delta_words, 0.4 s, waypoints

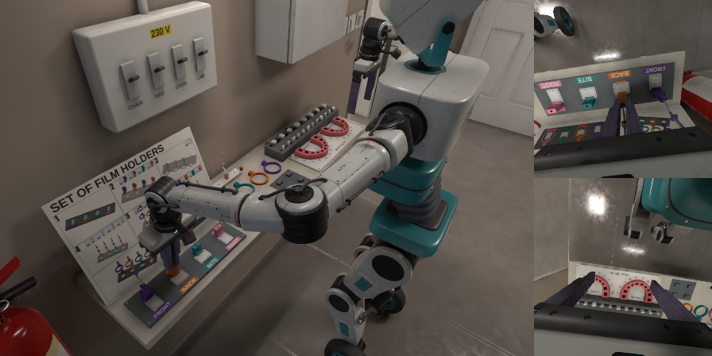R 348 573 1148, 0 100 0, -59 0 -81, 128. L -237 737 556, -11 99 8, -59 0 -80, 11. Base. Camera 795, 1 63 78, 100 -2 0

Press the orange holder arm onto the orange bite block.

R up 1 L up 3 tipright 1 close 11 B500500500
